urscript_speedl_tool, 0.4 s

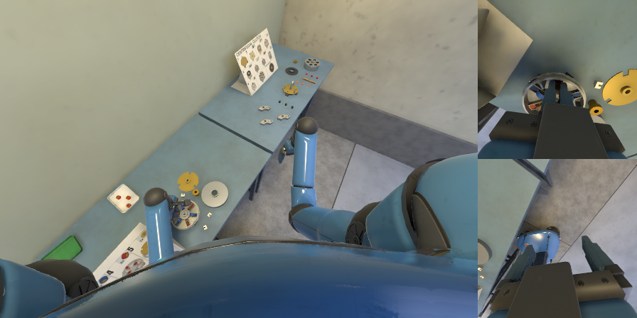R 246 715 424, 0 100 0, 99 0 17, 94. L -295 835 198, 0 100 0, 8 0 100, 11. Base. Camera 895, 0 86 51, 100 0 0

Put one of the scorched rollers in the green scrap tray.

speedl(in_tool([0.000, 0.000, 0.000, 0.00, 0.00, 0.00]), a=5) # right
rq_move(0) # right
speedl(in_tool([-0.002, -0.001, -0.047, 0.00, 0.00, 0.00]), a=5) # left
rq_move(254) # left
set_base([0.000, 0.000, 0.000])
